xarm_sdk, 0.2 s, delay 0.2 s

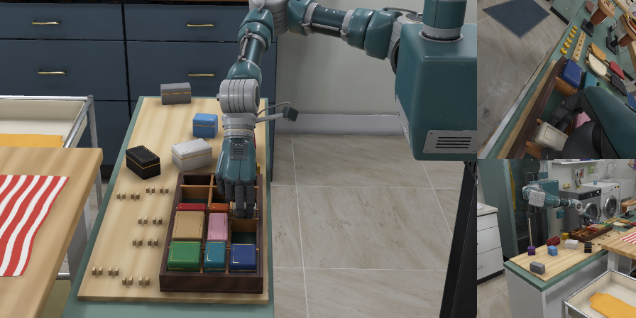R 414 78 866, 0 0 -100, 3 100 0, 25, tips 15 23 125, 24 63 126, 7 64 125, -10 43 56, -22 42 51. Base. Camera 411 1326 1647, 1 -88 -47, -100 -2 1
arm.set_servo_cartesian([414.1, 78.0, 865.7, 179.9, -0.3, 178.4])
arm.set_gripper_position(225)
arm.move_thumb(14.7, 23.2, 124.5)
arm.move_index(24.1, 63.2, 125.8)
arm.move_middle(6.7, 63.9, 125.2)
arm.move_ring(-9.8, 42.6, 55.9)
arm.move_little(-21.9, 41.5, 50.8)
base.move(0.0, 0.0, 0.0)

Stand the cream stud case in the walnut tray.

arm.set_servo_cartesian([414.9, 69.4, 896.9, 179.9, -0.3, 180.9])
arm.set_gripper_position(407)
arm.move_thumb(14.7, 13.2, 124.5)
arm.move_index(24.0, 78.0, 125.8)
arm.move_middle(6.8, 77.7, 125.2)
arm.move_ring(-9.8, 42.1, 59.4)
arm.move_little(-21.9, 40.5, 53.8)
